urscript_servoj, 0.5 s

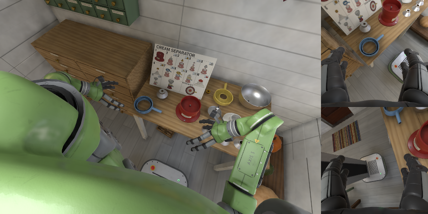R joints 2 -58 91 78 154 156 145, 321 -60 251, -14 59 -80, 93 -21 -31, 126, tips 18 -74 147, 18 74 147, -18 74 147, -18 -74 147. L joints 64 -38 90 55 113 -157 64, 355 395 252, 48 -49 -73, -73 -69 -1, 126, tips 18 74 147, 18 -74 147, -18 -74 147, -18 74 147. Torso joints 763. Base. Camera 90 29 831, 44 19 -88, 40 -92 0
servoj([0.0418, -1.0139, 1.5816, 1.3617, 2.6804, 2.7173, 2.5344]) # right
rq_move(0) # right
set_thumb([0.018, -0.074, 0.147]) # right
set_index([0.018, 0.074, 0.147]) # right
set_middle([-0.018, 0.074, 0.147]) # right
set_ring([-0.018, -0.074, 0.147]) # right
servoj([1.1178, -0.6546, 1.5670, 0.9553, 1.9757, -2.7335, 1.1247]) # left
rq_move(0) # left
set_thumb([0.018, 0.074, 0.147]) # left
set_index([0.018, -0.074, 0.147]) # left
set_middle([-0.018, -0.074, 0.147]) # left
set_ring([-0.018, 0.074, 0.147]) # left
set_torso([0.763])
set_base([0.000, 0.000, 0.0000])

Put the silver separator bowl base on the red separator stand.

servoj([0.0313, -0.9118, 1.5755, 1.3163, 2.6118, 2.7129, 2.3768]) # right
rq_move(34) # right
set_thumb([0.018, -0.061, 0.147]) # right
set_index([0.018, 0.062, 0.147]) # right
set_middle([-0.018, 0.062, 0.147]) # right
set_ring([-0.018, -0.062, 0.147]) # right
servoj([1.1169, -0.6681, 1.5990, 0.9347, 1.9681, -2.7263, 1.1171]) # left
set_torso([0.759])
set_base([0.000, 0.000, 0.0001])
